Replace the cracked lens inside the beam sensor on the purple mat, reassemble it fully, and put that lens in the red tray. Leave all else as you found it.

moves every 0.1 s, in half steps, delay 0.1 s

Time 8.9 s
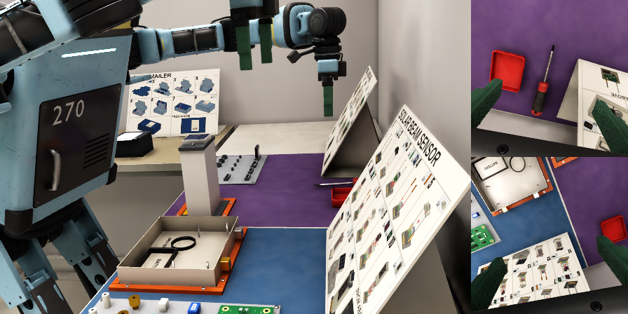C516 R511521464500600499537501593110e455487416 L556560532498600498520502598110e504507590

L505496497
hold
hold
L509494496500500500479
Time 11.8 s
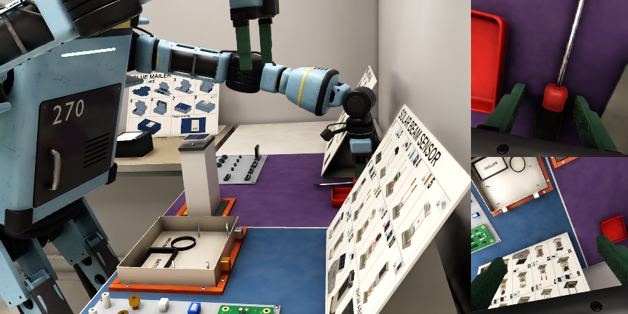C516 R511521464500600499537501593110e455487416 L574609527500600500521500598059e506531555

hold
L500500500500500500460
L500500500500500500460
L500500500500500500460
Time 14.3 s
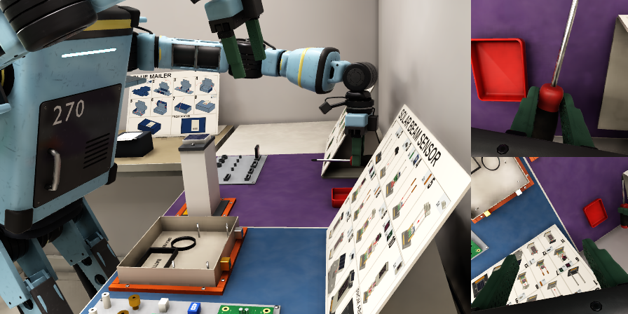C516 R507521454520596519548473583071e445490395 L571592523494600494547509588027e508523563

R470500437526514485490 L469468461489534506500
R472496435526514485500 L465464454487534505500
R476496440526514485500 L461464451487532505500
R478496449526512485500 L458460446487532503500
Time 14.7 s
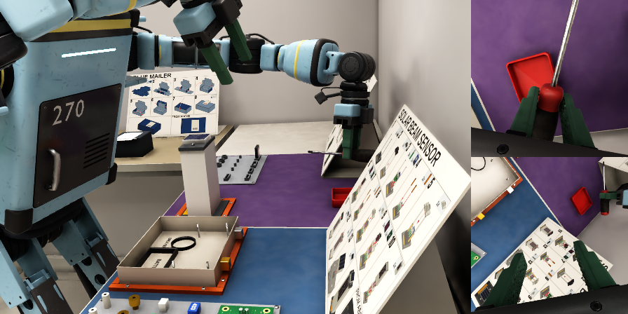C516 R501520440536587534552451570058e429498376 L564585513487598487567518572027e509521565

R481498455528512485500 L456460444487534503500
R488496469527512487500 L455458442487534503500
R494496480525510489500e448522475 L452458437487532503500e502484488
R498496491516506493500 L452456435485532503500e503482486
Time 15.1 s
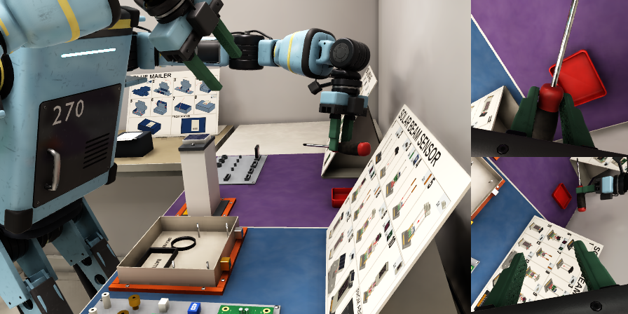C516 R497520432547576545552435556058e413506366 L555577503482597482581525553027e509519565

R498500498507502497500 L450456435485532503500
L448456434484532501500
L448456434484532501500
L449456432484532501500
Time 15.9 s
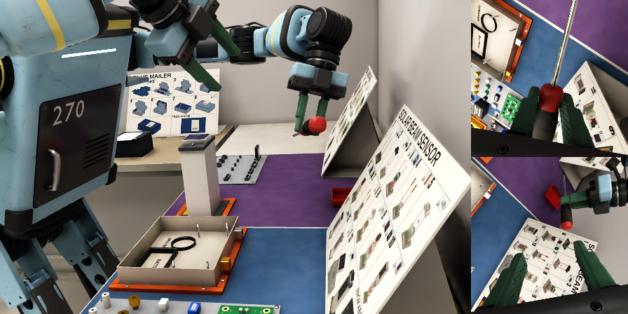C516 R497519431551571549551429549058e409508364 L531557471469590470595532499027e509514555

L453464439480530498500e497496467
L457464442480530498500
L458464446480528496500
L461468449478528496500
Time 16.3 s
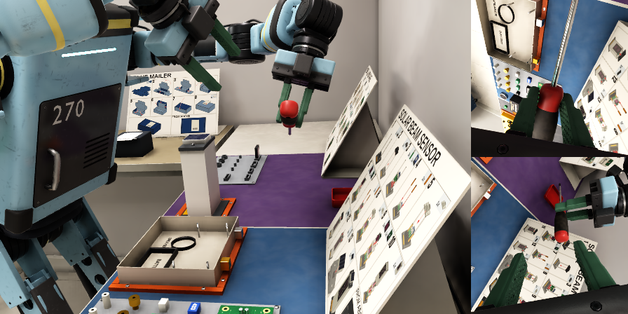C516 R497519431551571549551429549058e409508364 L522549460464587465593529475027e508513547

L463470454478530496500
L468474459478528496500
L473476464478526496500
L477482471476526495500
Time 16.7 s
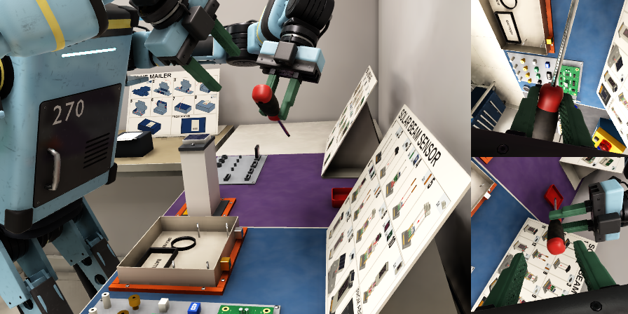C516 R497519431551571549551429549058e409508364 L513542448458581459584518449027e507513541

L480484476477526493500
L485488483477526493500
L492492490479524494500e498506498
L497498495486516497500e500502500
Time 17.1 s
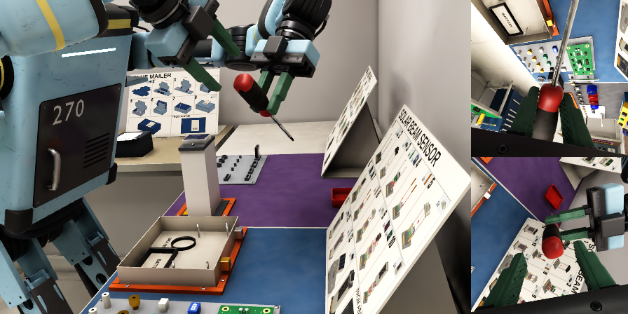C516 R497519431551571549551429549058e409508364 L509539444454576455574505433027e506515538

hold
hold
hold
B499500501
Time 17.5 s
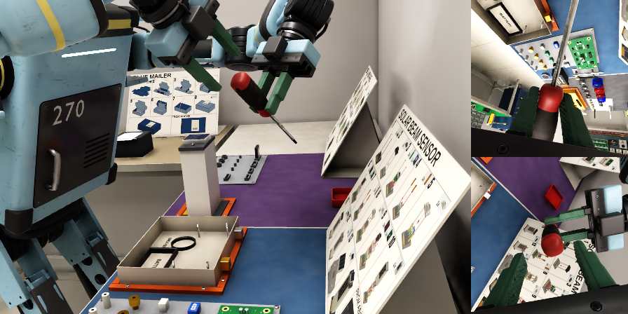C516 R497519431551571549551429549058e409508364 L509539443452574454569500428027e506516538

B490501510
B476502525
B461503539
B453504547
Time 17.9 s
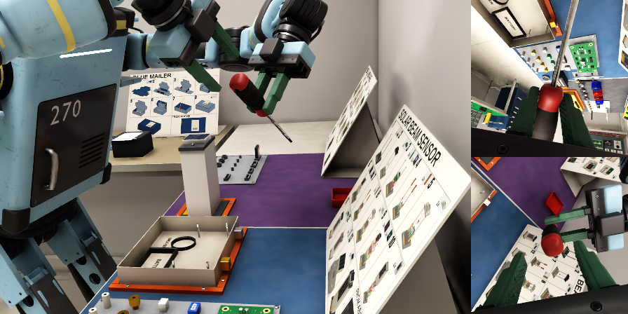C516 R495520439548571552549429551058e410508367 L507539452454574452573501432027e501516544

B454504547
B463503537
B478502522
L507504494
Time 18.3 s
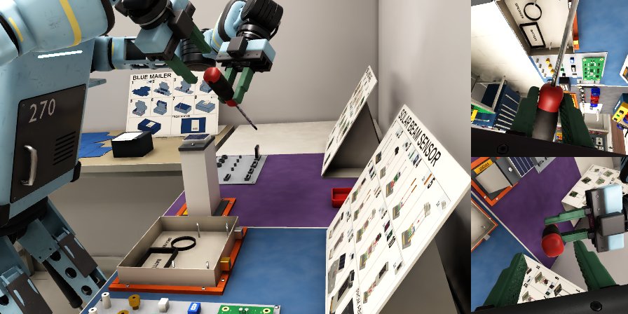C516 R484519462542571557541429558058e410508379 L494538476461574445581500442027e477516567

hold
hold
hold
hold
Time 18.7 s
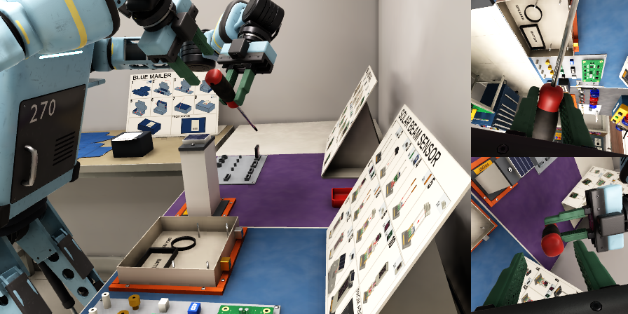C516 R486520461541571558541429557058e411508380 L495539475461574446581500442027e475516568

hold
hold
hold
hold
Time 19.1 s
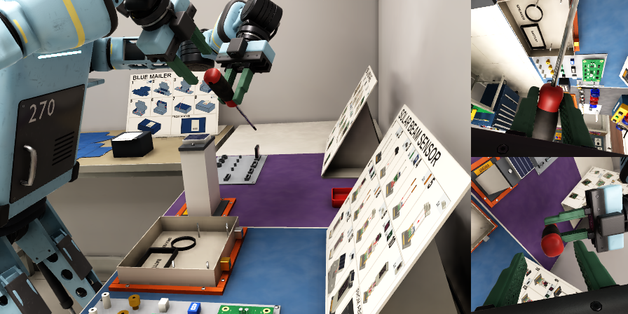C516 R485519462541571558541429557058e411508380 L495539475461574446581500442027e475516568

hold
E493502
E471508
E441517
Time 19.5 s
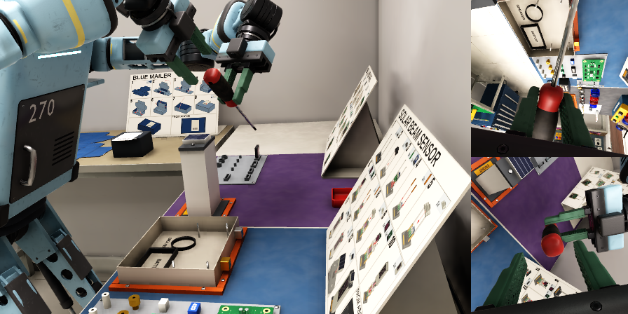C516 R485519462541571558541429557058e411508380 L495539475461574446581500442027e475516568

E418524
E415525
E434519
hold
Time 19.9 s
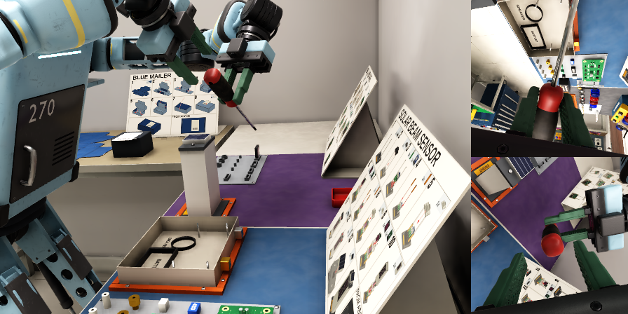C516 R485519462541571558541429557058e411508380 L495539475461574446581500442027e475516568

hold
hold
hold
hold
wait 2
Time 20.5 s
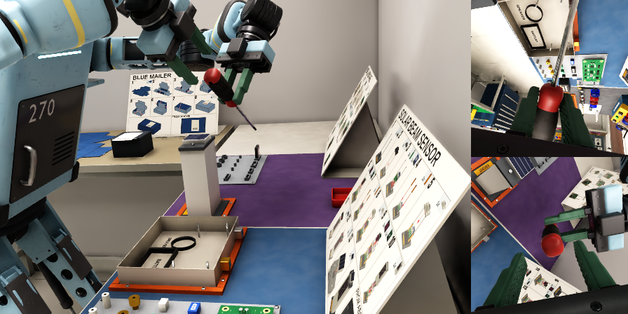C516 R485519462541571558541429557058e411508380 L495539475461574446581500442027e475516568

R513514511
R525528523
R532538531
R532542534498500500500
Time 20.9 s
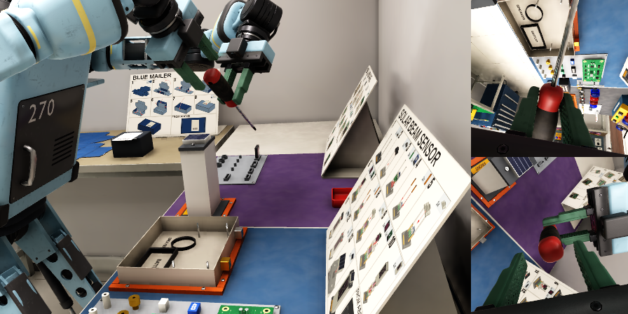C516 R487522464541571558541429558058e413509381 L494539475461574446581500442027e475516568

R528540533
R519532525
R513522517
R507514512
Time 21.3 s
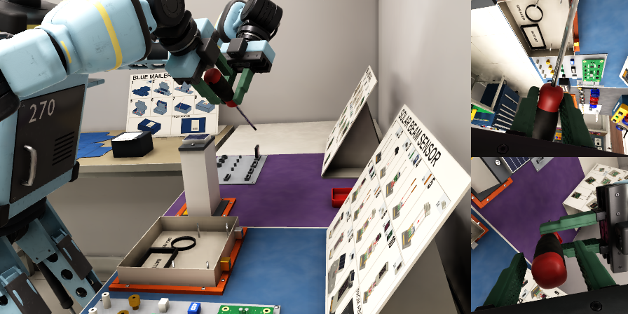C516 R494532471541571557541430558058e419512386 L495539476461574446581500442027e475516568

R502506506
hold
hold
R500500500500500500460
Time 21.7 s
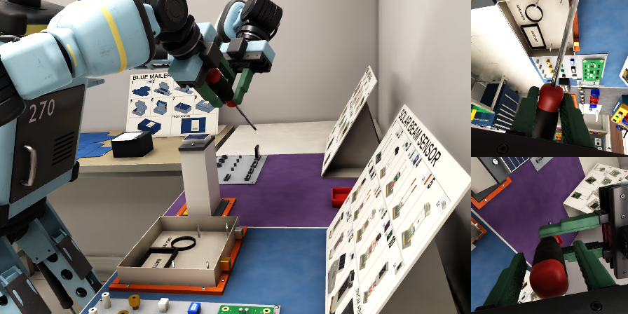C516 R494533472541571557541430558058e421513387 L495539475461574446581500442027e475516568

R500500500500500500460
R500500500500500500460
R500500500500500500465
hold
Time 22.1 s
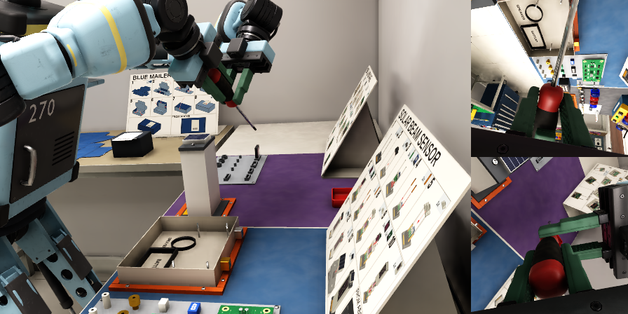C516 R494533472541571557541430558029e421513387 L495539475461574446581500442027e475516568

hold
hold
hold
L500500500500500500524
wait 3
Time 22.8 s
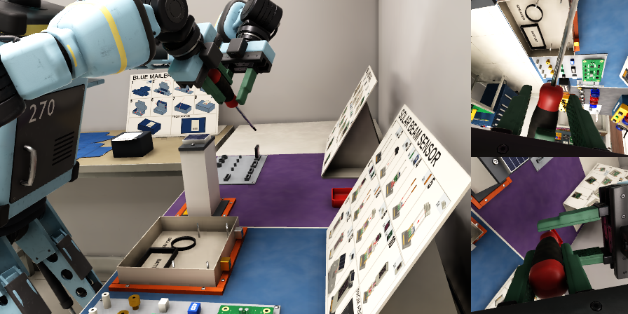C516 R494533472541571557541430558029e421513387 L495539475461574446581500442050e475516568

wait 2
L502494506
L509482514
L517468523
L521458529
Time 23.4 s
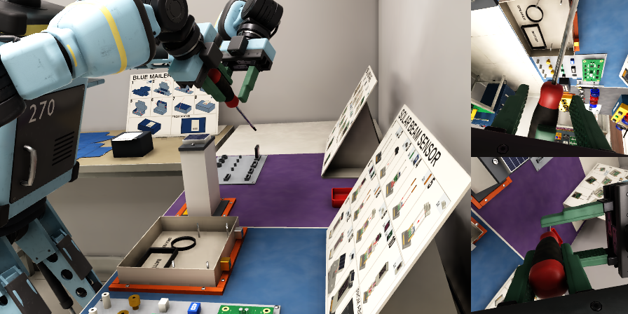C516 R494533472541571557541430558029e421513387 L495537477461574446581500442051e475515569

L520462531504496502500
L513474523510490504500
L507490522516482507504
L501498528520478507500
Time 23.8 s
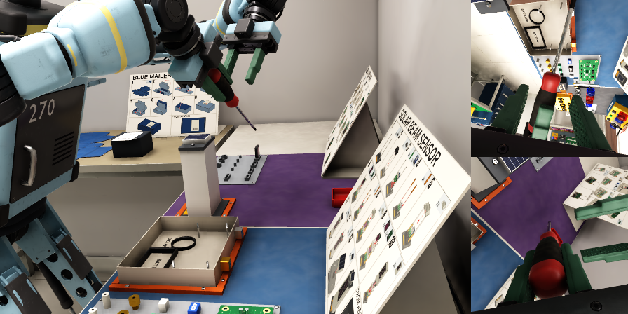C516 R494533472541571557541430558029e421513387 L500529483462576447583503445051e475510570

R496498502496502504500 L500502538522474507504
R488494509487504515500 L496504546522474507500
R479488519479508523500 L495508554522474507503e496488550
R471480531477510525500 L493512562522472507500e497488556
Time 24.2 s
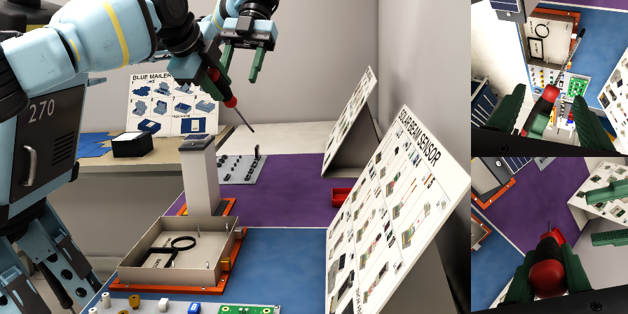C516 R493532473538576553546435561029e423511389 L499529491467582453592516463057e476508577

R462470542479510523500 L489516569520472507500e493494562
R454464548477510523500 L488518573520472505500
R450462552477510521500 L488518577520472505505
R449466557477510521500 L486522581520472505500
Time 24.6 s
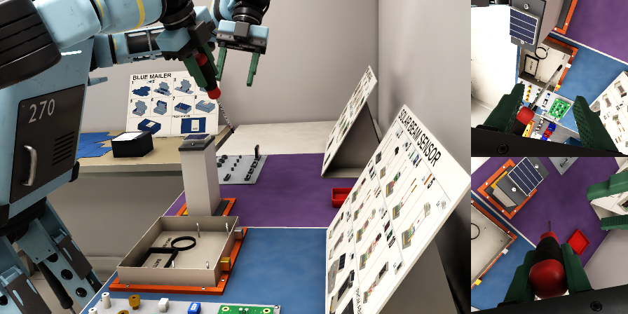C516 R487527480528588539559453565029e432498399 L498532503471587460596524484060e474506590

R451468554477510521500 L484522583520470503503
R452470550477510521500 L482522585518470503500
R458480542477510521500e520448573 L482524587518470503500e470496574
R466492532475512519500 L484524587518470501500
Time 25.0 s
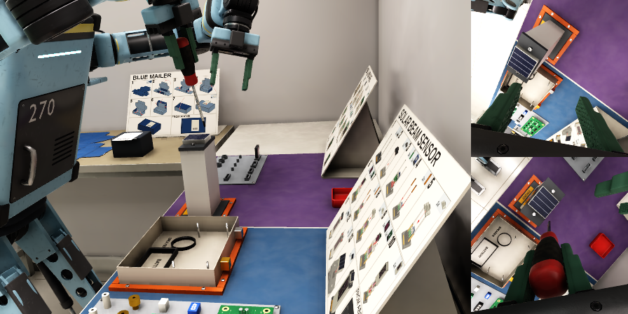C516 R474519494513597518572478566029e439486415 L494538524478592468595527513068e469507606

R477502521479510515500 L484524585518470501505
R488512509485506511500 L482526583518470501500
R494514502490504508500 L484526581518468499500
L484522577516468499500
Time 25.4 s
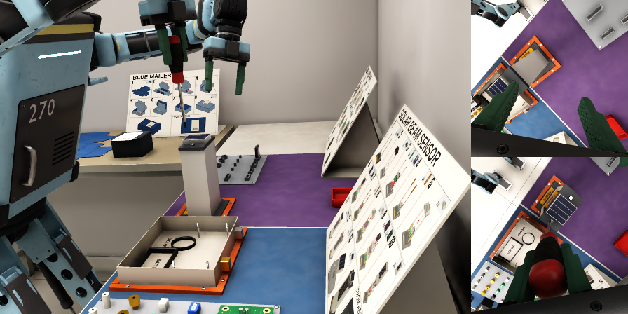C516 R469518499503600503577496563029e441480427 L490543541483595475590525535073e461507621

L484520575516468499500
L485520571516468497500
L487520563514468497503e462496540
L489518557514468497500
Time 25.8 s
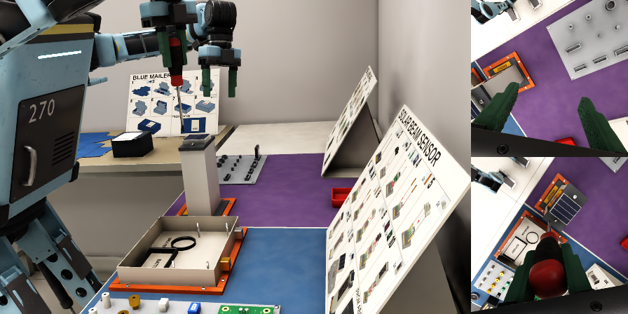C516 R469520499500600500578500562029e442480428 L487548558489598484578518559073e452508632

L490514549514468495500
L492512540514468493500
L495510530514468493500
L499506522512468493500
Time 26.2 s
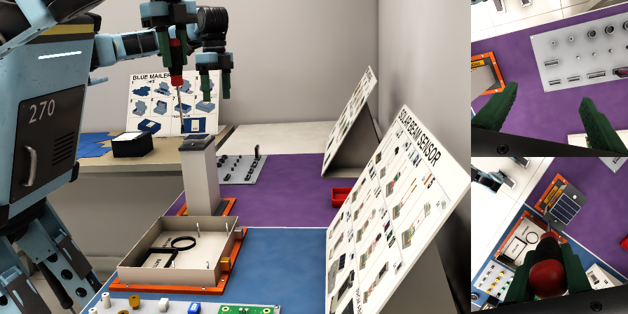C516 R469520499500600500578500562029e442480428 L484552570496600493559507580076e446507639

L501502512508476496500
L498502504504488498500
hold
L500500500
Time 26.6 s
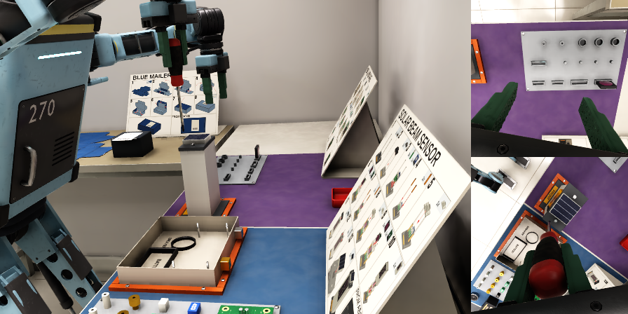C516 R469520499500600500578500562029e442480428 L484553573500600499545501589076e445507640

hold
R506504500
R514512499
R518516501
R518514501
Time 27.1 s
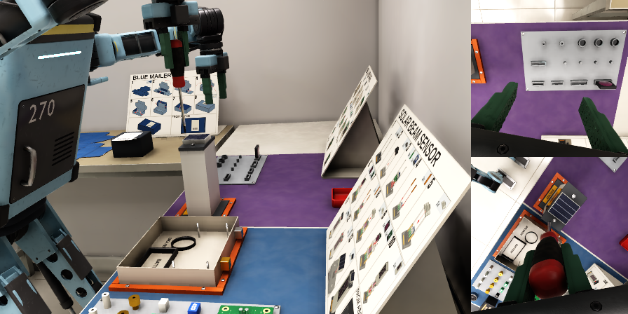C516 R470521499500600500578500562029e442481428 L484553573500600500544500590076e445507640

R514510501500524498500
R506504502500568500500
R500500500500598500500
R500498500500606500500
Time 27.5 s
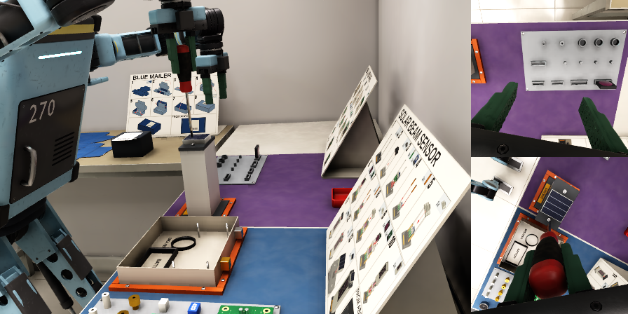C516 R473523499500600500591500542029e443482429 L484553573500600500544500590076e445507639

R500500500500604500500e490474500
R500500500500606500500
R500500500500606500500
R500500500500606500500
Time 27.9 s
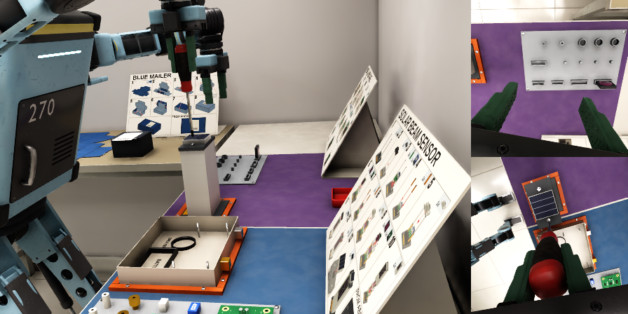C516 R473523499500600499593499463029e441476430 L484552573500600500544500590076e445507639

R500498500502606500500
R500498500502606500500e486470505
R498500498500606502500
R498498500500606502500
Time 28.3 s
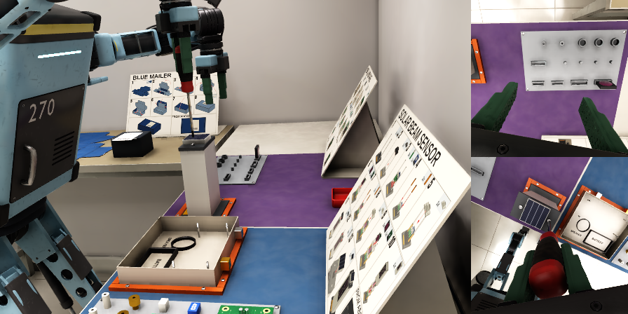C516 R473523499500600500538500407029e438471430 L484553573500600500544500590076e445507639

R500500502500606500500
R500500500500606500500
R500500500500606500500
R500498500500606500500e483468515
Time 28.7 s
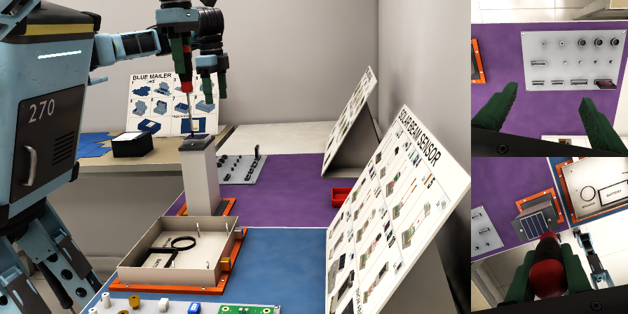C516 R473523499500600500458500409029e435466432 L484553573500600500544500590076e445507640

R500500500500606502500
R500500500500608500500
R500500500500584500500
R500498500500538500500
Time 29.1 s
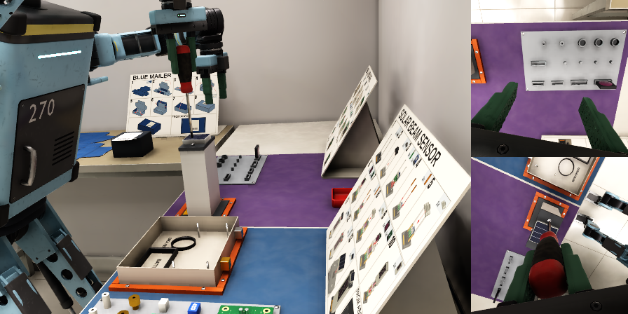C516 R473523499500600500405500468029e431459434 L484553573500600500544500590076e445507640

hold
R500500500500500500500
R500500500
R500506502
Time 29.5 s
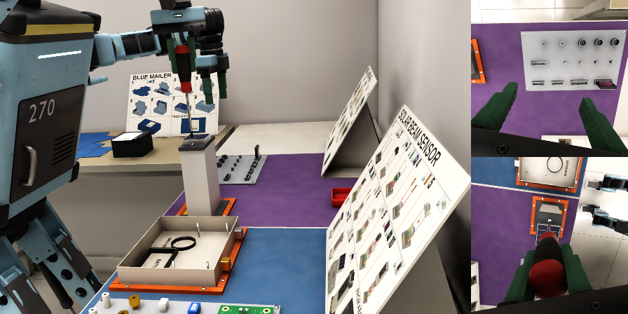C516 R473523499500600500401500485029e431458435 L484553573500600500544500590076e445507640

R500520504
R500526504
R500520500
R500512500502480500500
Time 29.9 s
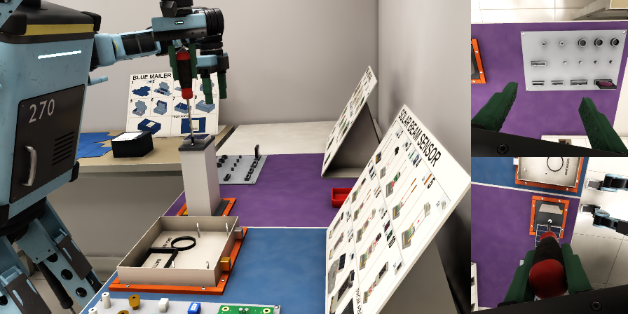C516 R473527499500600500401500484029e432459435 L484553573500600500544500590076e445507640

R500508500500444500500
R502508500500418500500
R502508500500408500500e513524487
R502508498502406500500
